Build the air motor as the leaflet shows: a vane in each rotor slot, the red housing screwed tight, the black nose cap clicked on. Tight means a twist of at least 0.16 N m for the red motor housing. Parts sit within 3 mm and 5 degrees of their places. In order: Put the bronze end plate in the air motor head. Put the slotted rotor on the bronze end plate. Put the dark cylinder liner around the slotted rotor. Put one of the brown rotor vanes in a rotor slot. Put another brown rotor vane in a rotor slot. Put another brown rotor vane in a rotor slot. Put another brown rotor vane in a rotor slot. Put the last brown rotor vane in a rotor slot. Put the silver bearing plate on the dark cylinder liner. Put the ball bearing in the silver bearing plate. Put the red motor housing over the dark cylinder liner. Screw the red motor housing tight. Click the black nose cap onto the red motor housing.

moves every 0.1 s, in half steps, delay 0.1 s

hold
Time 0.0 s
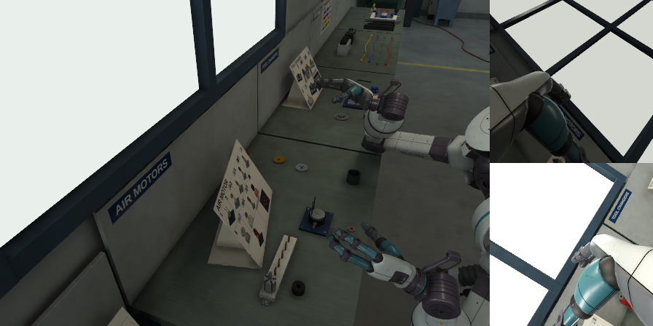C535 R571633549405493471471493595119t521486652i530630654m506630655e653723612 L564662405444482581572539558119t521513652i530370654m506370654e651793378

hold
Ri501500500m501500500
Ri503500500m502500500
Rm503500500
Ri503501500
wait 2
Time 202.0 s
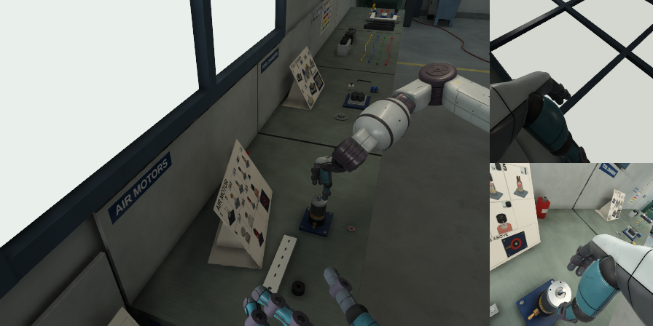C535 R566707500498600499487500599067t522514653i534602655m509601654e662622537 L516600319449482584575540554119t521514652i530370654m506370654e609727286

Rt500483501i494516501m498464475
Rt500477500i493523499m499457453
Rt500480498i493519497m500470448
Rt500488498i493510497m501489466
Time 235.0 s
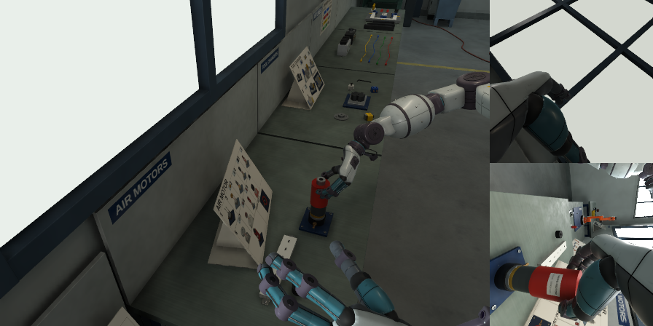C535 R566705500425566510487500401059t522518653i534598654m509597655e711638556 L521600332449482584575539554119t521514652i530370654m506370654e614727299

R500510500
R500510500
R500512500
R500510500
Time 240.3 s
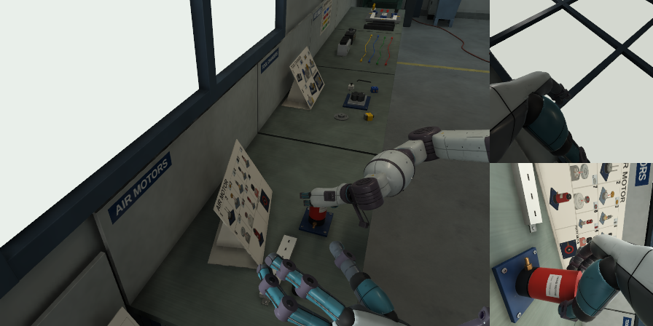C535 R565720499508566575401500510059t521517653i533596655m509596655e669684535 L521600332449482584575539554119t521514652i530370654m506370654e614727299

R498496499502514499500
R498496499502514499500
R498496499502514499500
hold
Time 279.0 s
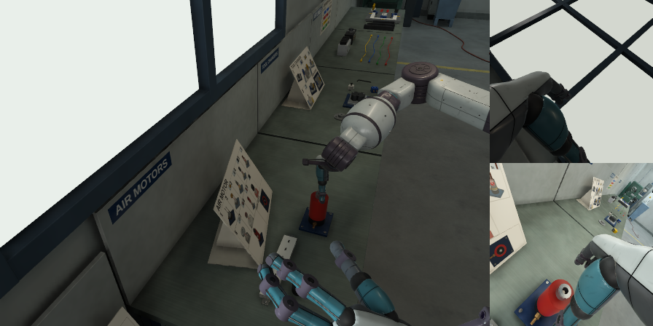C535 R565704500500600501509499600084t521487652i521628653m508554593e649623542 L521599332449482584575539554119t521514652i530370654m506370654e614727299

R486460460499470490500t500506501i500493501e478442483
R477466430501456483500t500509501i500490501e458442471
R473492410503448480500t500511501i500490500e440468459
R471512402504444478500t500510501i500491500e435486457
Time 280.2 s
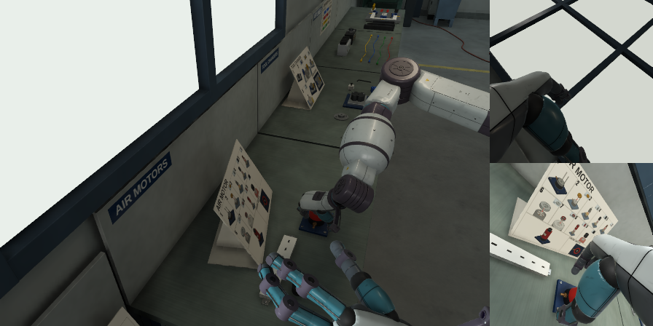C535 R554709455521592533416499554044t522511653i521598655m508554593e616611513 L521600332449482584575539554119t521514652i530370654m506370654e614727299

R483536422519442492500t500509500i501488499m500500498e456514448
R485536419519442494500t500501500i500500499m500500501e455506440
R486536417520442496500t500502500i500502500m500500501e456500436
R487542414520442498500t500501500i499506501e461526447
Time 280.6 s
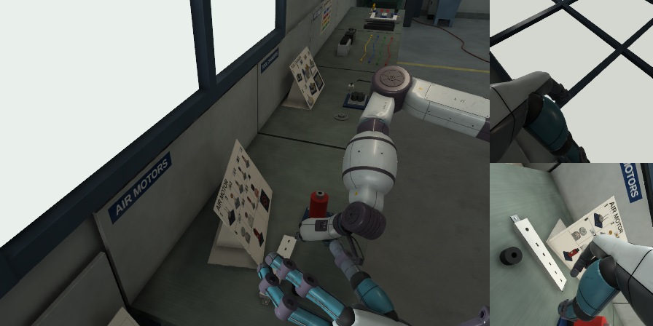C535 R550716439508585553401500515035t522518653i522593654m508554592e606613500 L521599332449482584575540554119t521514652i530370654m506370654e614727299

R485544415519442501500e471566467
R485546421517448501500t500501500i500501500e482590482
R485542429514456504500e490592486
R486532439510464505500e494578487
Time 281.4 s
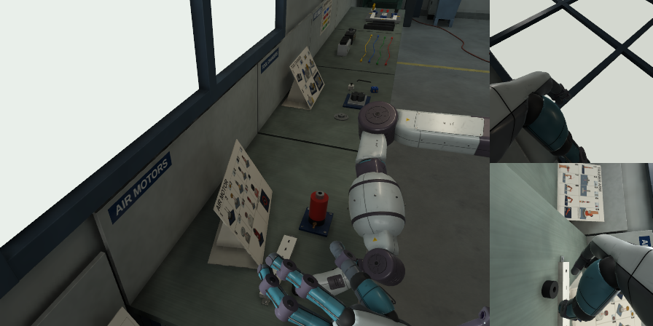C535 R544728413474572564408501461037t522518653i522597655m508554593e601637492 L521599331449482584574540554119t521514652i530370654m506370654e614727299

hold
hold
hold
R501516504499488498500e518520524
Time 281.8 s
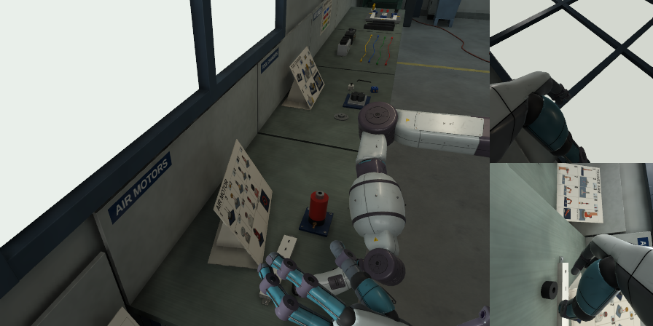C535 R544729414473573563408500461037t522518653i522597655m508554593e601637493 L521599332449482584575540554119t521514652i530370654m506370654e614727299

R502528508499474498500e532536545
R502534514500468500500e534526551
R501532516500468500500
R492528517500476500500
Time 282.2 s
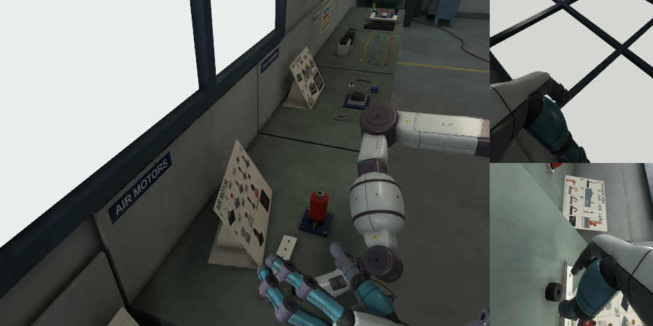C535 R544734415463573558416500446037t522518653i522597655m508554593e606641501 L521600332449482584575539554119t521514652i530370654m506370654e614727299

R487528519
R485528519498496499500
R487524519
R489520518
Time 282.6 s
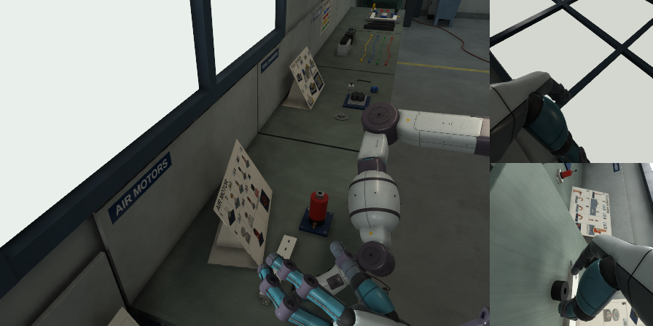C535 R541740418459573554421501439037t522518653i522597655m508554593e609643505 L521600331449482584575539554119t521514652i530370654m506370654e614727299

R490520515e503504503
R491516513
R493514510
R495510506
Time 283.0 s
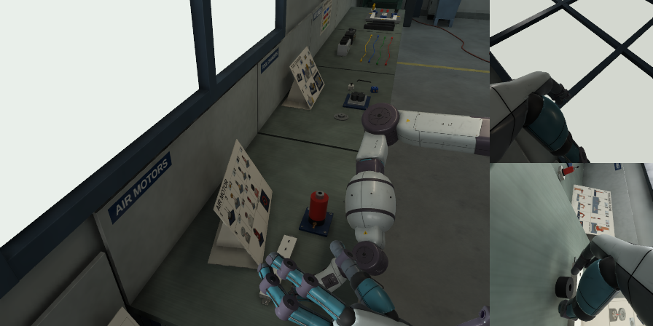C535 R539744422459573554421500439037t522518653i522597655m508554593e610644505 L521599332449482584575539554119t521514652i530370654m506370654e614727299

hold
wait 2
Rt500502500i500498500
Rt500505500i500495500
hold
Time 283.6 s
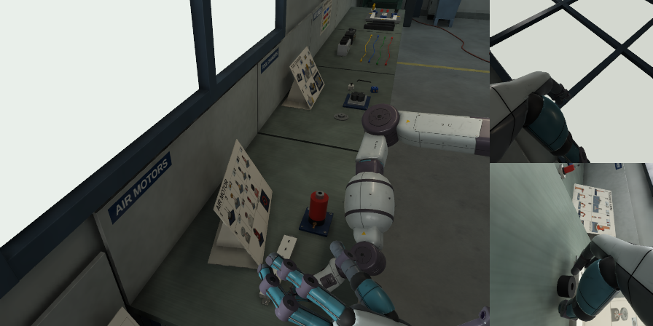C535 R539744422459573554421500439035t522519653i522596655m508554593e610645505 L521599332449482584575539554119t521514652i530370654m506370654e614727299

Rt500505500i500495500
Rt500504500i501495500
Rt500504500i501495500
Rt500504500i501495500
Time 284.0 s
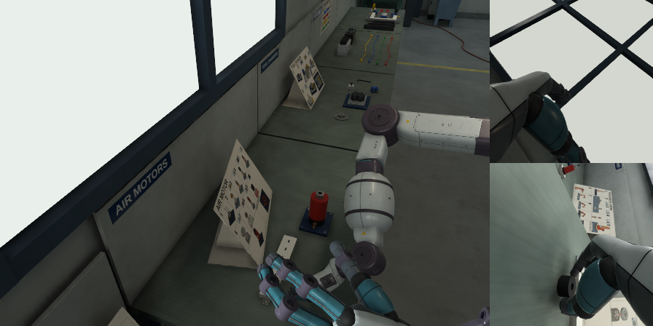C535 R539744422459573554421500439027t522525653i522590655m508554593e610645505 L521599332449482584575539554119t521514652i530370654m506370654e614727299

Rt500504500i500495500
Rt500504500i500495500
Rt500505499i500495499m500500499
Rt501517496i502484496m500500496
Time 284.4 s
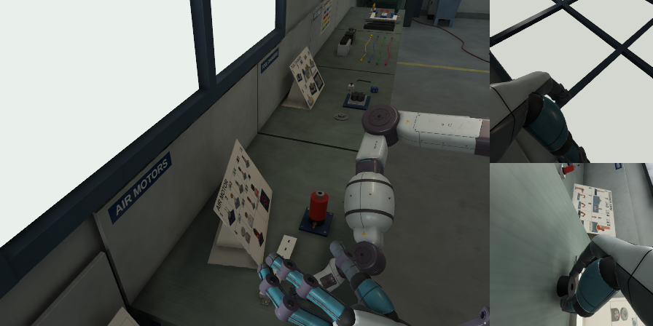C535 R539744422459573554421500439022t522528654i522586655m508554593e610645505 L521599332449482584575539554119t521514652i530370654m506370654e614727299

Rt502528492i504474492
Rt503529491i505472491m500500496
Rt503530491i505470490m500500496
Rm500500496
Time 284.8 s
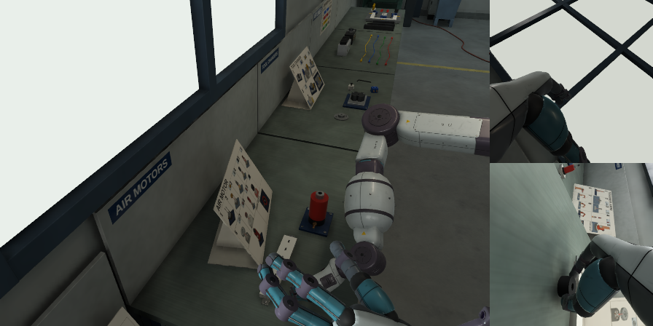C535 R539744422459573554421500439019t522530653i523585655m509555588e610645505 L521599332449482584575539554119t521514652i530370654m506370654e614727299

Rm500500496
Rm500500496
R501498502
R501486502m500500496
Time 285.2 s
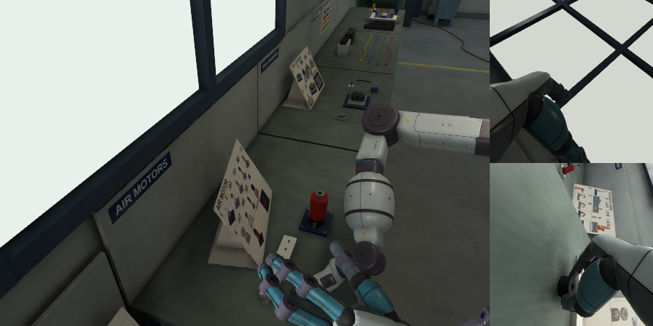C535 R539744422459573554421500439019t521530653i523585654m509555583e610645505 L521600332449482584575539554119t521514652i530370654m506370654e614727299

R501470504500498500500
R506452515e511460522
R514440533500496500500m500501498e524446539
R521428556500494500500e545434560
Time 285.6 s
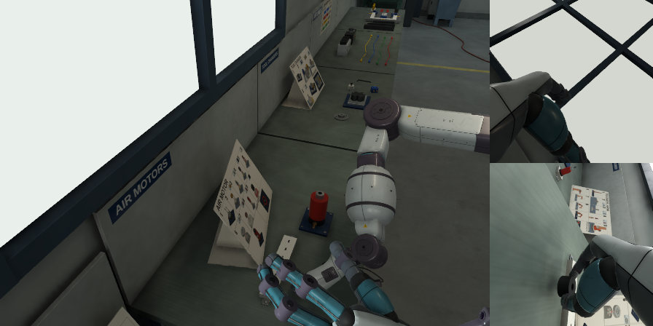C535 R540735425457573553422500437019t521530653i523585654m509555579e613637510 L521599331449482584575539554119t521514652i530370654m506370654e614727299

R529426577500492500500e564430577
R535426590500492500500e581428585
R537432598500490500500e594432585
R536432600500490500500e606432583
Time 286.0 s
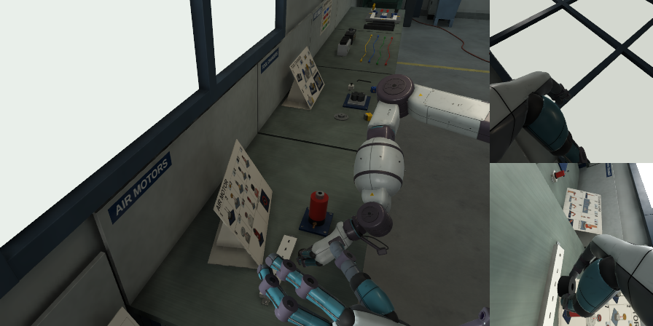C535 R546720443454573550426500433020t521530653i523585654m509556578e628623527 L521599332449482584575540554119t521514652i530370654m506370654e614727299

R538438601499490498500e617438578
R539440603499490498500e625442572
R540444607501490498500e632446565
R542452608501490498500e636454558
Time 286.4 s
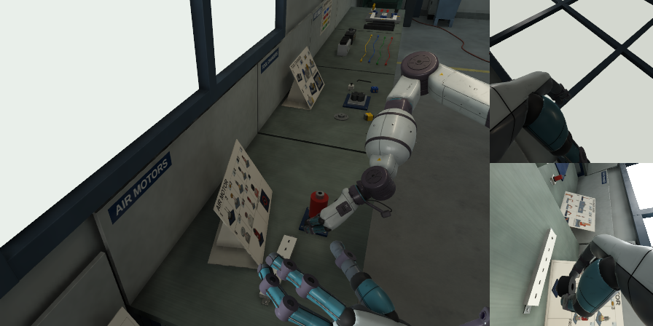C535 R554708464450573547432500427020t521530653i523585654m509556578e653611543 L521600332449482584575539554119t521514652i530370654m506370654e614727299

R540452609500490500500e642472550
R540458609500490500500e651502547
R540468607499492498500e649526539
R536482600499494498500e629536527
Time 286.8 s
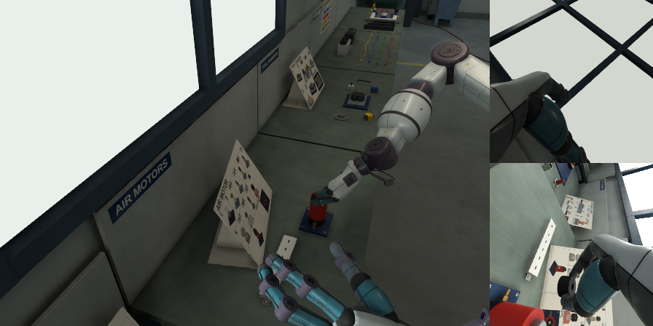C535 R562699486447573543437500422020t521530653i523585654m509556578e684611553 L521600332449482584575539554119t521514652i530370654m506370654e614727299

R529498585500494500500e601534516
R518526555e557530510
R508540527e520528505
R500526508
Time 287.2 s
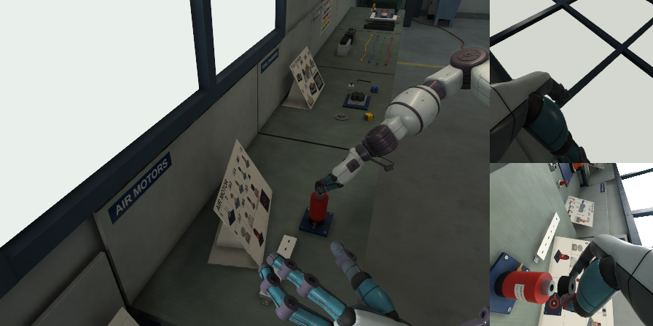C535 R566703499446573541440500420020t521530653i523585654m509556578e698617556 L521599332449482584575540554119t521514652i530370654m506370654e613727299

R501512502
hold
hold
hold
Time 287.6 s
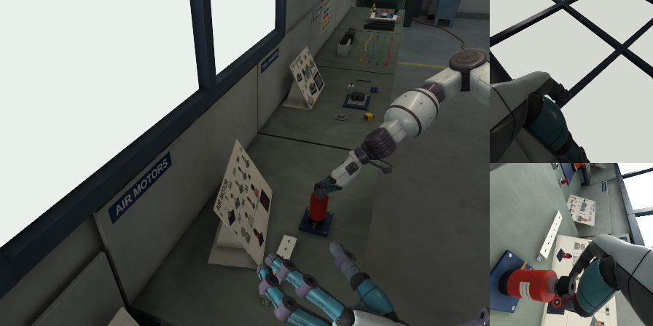C535 R566704499446573541439500420020t521530653i523585654m509556578e698618556 L521599332449482584575540554119t521514652i530370654m506370654e614727299

hold
R500502500
R500504500498498501500
R502506501
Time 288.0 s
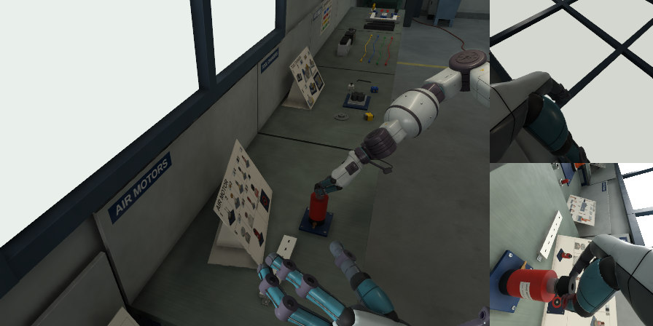C535 R566704499446573541440500420020t521530653i523585654m509556578e698618556 L521600332449482584575539554119t521514652i530370654m506370654e614727299

R503508503499500502500
R501508502499500502500
R501506502498500501500
R500504500
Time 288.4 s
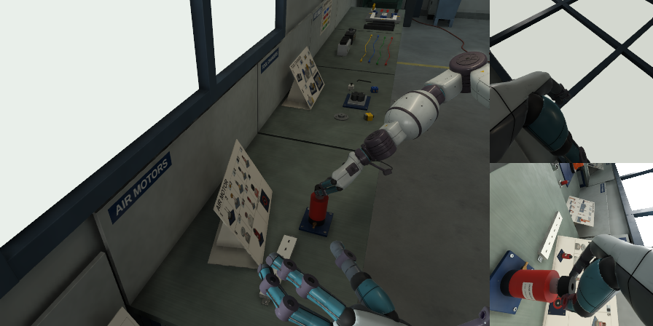C535 R566706499445573540440498420020t521530653i523585654m509556578e699620556 L521599332449482584575539554119t521514652i530370654m506370654e614727299

R500504500
R500506500
R500506500
R500508500
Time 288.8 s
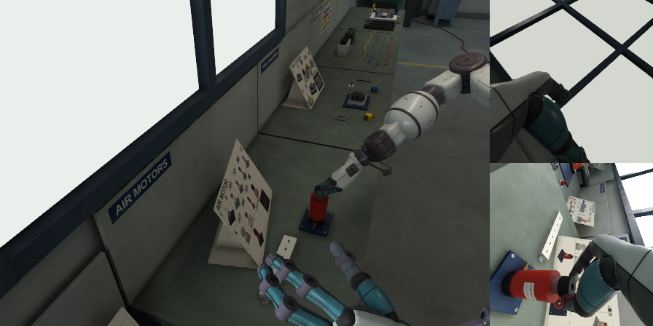C535 R566707499445573540440498420020t521530653i523585654m509556578e699621556 L521599332449482584575539554119t521514652i530370654m506370654e614727299

R500510500
R500512500
R500512500
R500512500
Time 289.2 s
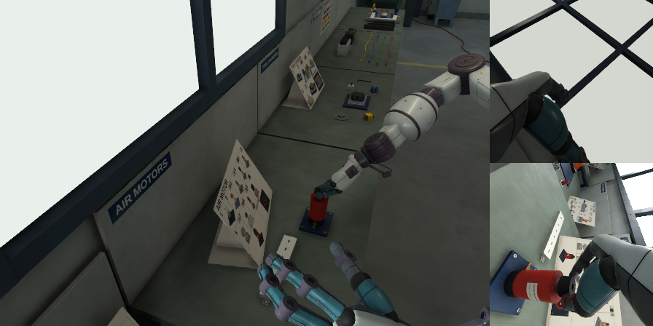C535 R566709499445573540440498420020t521530653i523585654m509556578e698622556 L521599332449482584575539554119t521514652i530370654m506370654e614727299

R500512500
R500510500
hold
R498504501
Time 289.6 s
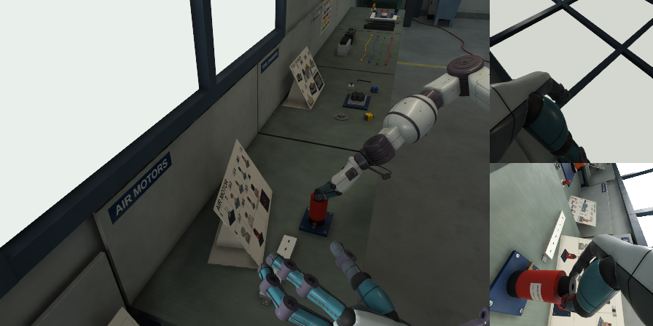C535 R567711499445573540440498420020t521530653i523585654m509556578e698623556 L521599332449482584575540554119t521514652i530370654m506370654e614727299

hold
R500500500
R498500501
hold
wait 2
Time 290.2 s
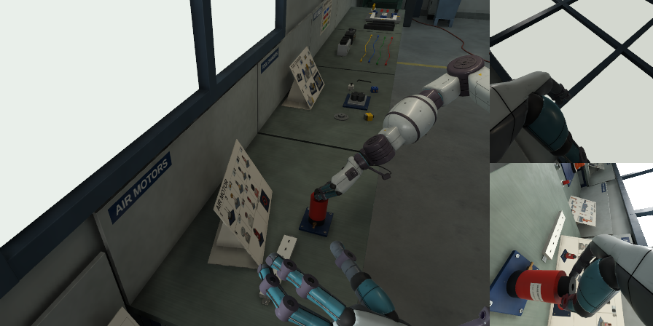C535 R567711499445573540440498420020t521530653i523585654m509556578e698623556 L521599332449482584575539554119t521514652i530370654m506370654e614727299

hold
R498504501
R498508501
R498510501
R498514501
R498516501
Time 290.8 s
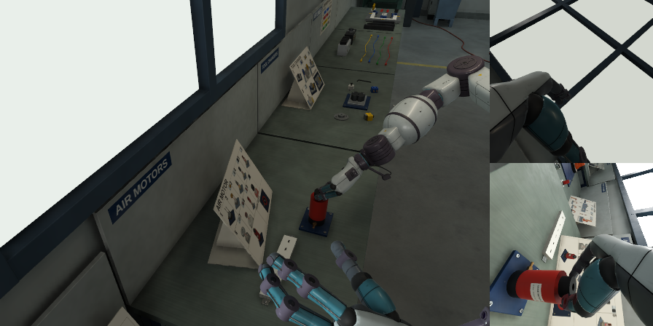C535 R567711499445573540440498420020t520530653i523585654m509556578e698624556 L521599332449482584575540554119t521514652i530370654m506370654e614727299

R499518502t506530492
hold
hold
R497512503
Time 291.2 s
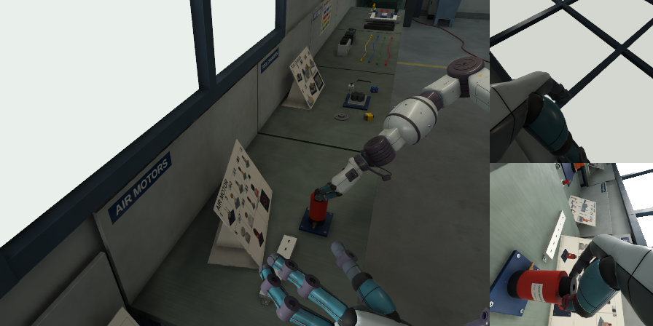C535 R567712499444573540440498420020t519529653i523584654m509556578e698625556 L521600331449482584575539554119t521514652i530370654m506370654e614727299

R497508503
R497506503
R497504503
R498500501
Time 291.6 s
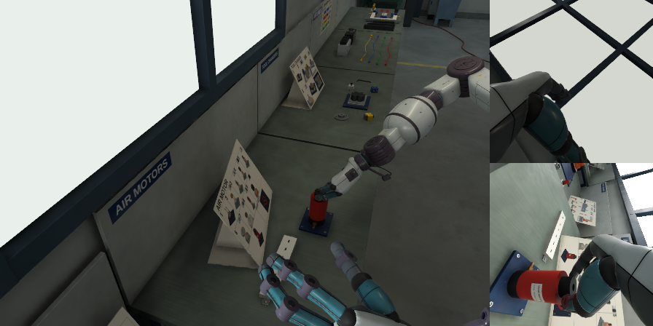C535 R567711499445573540440498420020t521529653i523584654m509556578e698624556 L521599332449482584575539554119t521514652i530370654m506370654e614727299

R498498501
R498496501
R498494501
hold
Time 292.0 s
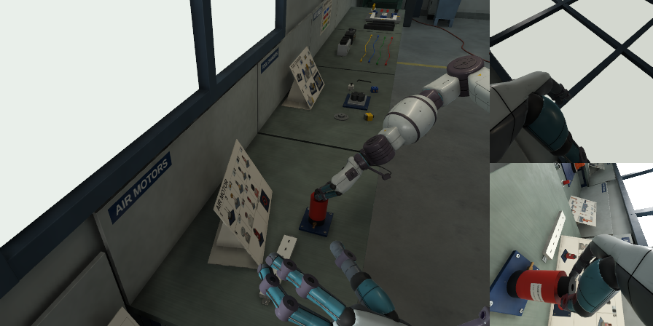C535 R567711499445573540440499420020t522529653i523584654m509556578e698623556 L521599332449482584575539554119t521514652i530370654m506370654e614727299

R498496501
hold
hold
R500500500
hold
hold
hold
R500500500
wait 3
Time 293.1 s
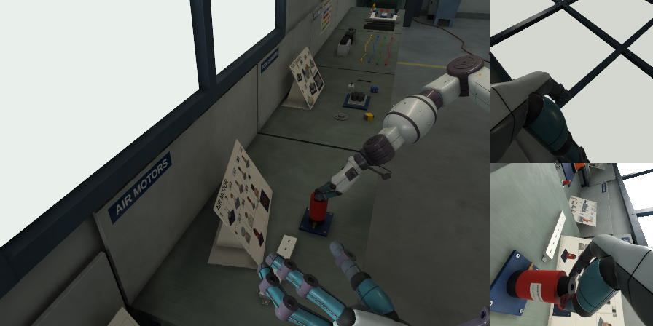C535 R566711499445573540440498420023t522527654i523586655m509556578e698623556 L521599332449482584575539554119t521514652i530370654m506370654e614727299

Rt503522495i503480495
Rt501506499i501494499
Rt500499500i500501500
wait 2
Rt500500499i499500500
Rt500497500i499503500
Rt500493500i499508500m500499505
Rt500491500i499511500m500498509
Rt499495500i499506500m500499511
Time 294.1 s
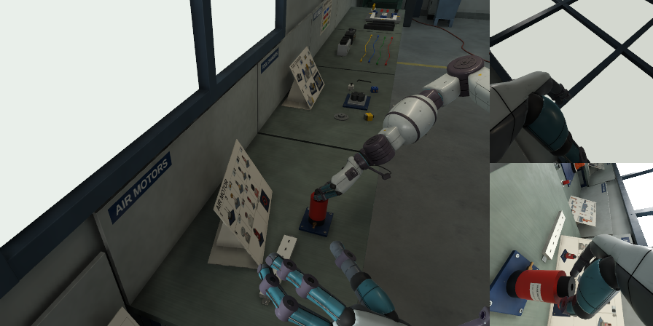C535 R566711499445573540440498420033t522521653i522594655m509554583e698623556 L521599332449482584575539554119t521514652i530370654m506370654e614727299

hold
Rm500501505
Rm500500503
Rm500500502
hold
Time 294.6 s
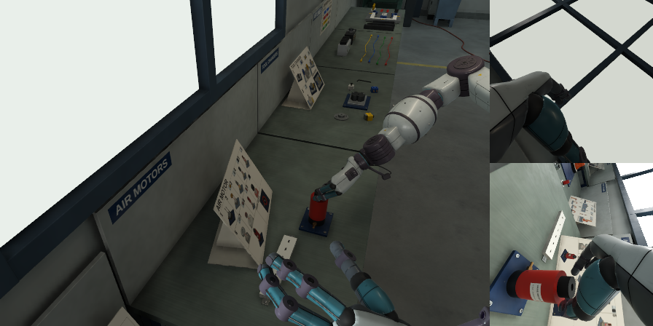C535 R566711499445573540440498420035t521519653i521596655m509554592e698623556 L521599332449482584575539554119t521514652i530370654m506370654e614727299

hold
R508486493t500498500i500502500
R515470487t500495500i500506500
R521462486t500492500i500509500
R522466483t500489500i500511500
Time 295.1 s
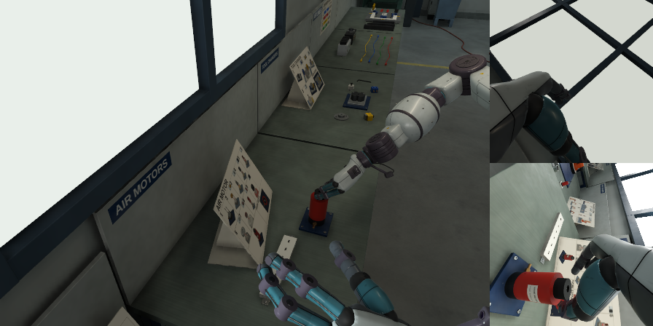C535 R569706497445573540440498420043t521515653i521602655m509554592e701622556 L521599332449482584575540554119t521514652i530370654m506370654e614727299

R520468484t500489500i500511500
R520466484t500491500i500508500
R522456483
R527444479
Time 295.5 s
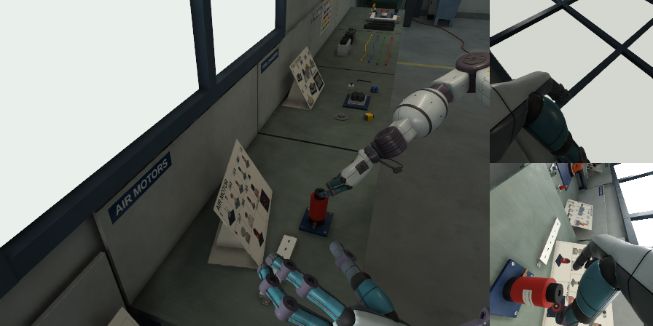C535 R574698494445573540440498420060t521503653i521613655m509554592e706619556 L521600332449482584575539554119t521514652i530370654m506370654e614727299

R531426478e541492498
R533416476e539488497
R529416479
R525426480
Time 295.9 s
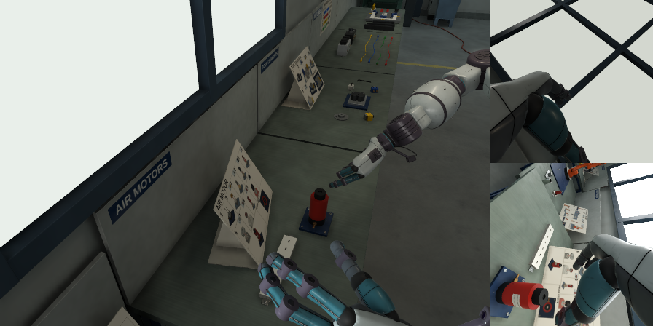C535 R580682489445573540440498420060t521503653i521613655m509554592e714617556 L521600332449482584575539554119t521514652i530370654m506370654e614727299

R518434484
R513450488
R507472494
hold
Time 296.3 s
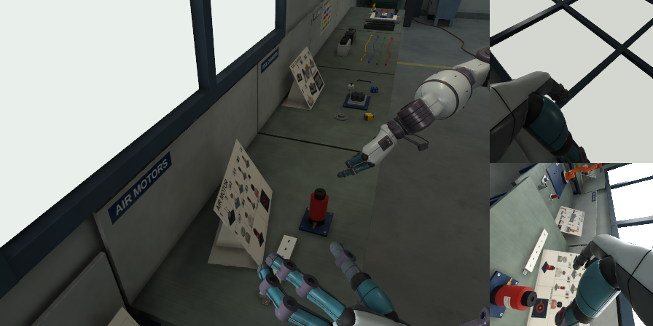C535 R584671487445573540440498420060t521503653i521613655m509554592e717615556 L521599332449482584575539554119t521514652i530370654m506370654e614727299

hold
hold
hold
hold
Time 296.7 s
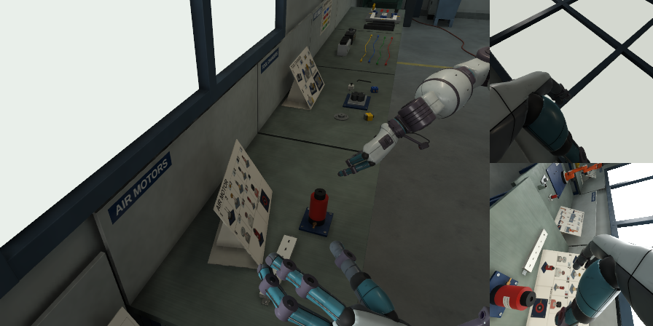C535 R583671487445573540440498420060t521503653i521613655m509554592e717615556 L521599332449482584575539554119t521514652i530370654m506370654e614727299

hold
hold
hold
hold
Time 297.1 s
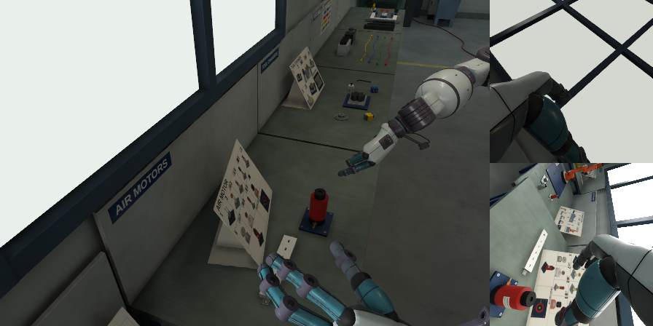C535 R584671487445573540440498420060t521503653i521613655m509554592e717615556 L521599332449482584575539554119t521514652i530370654m506370654e614727299

hold
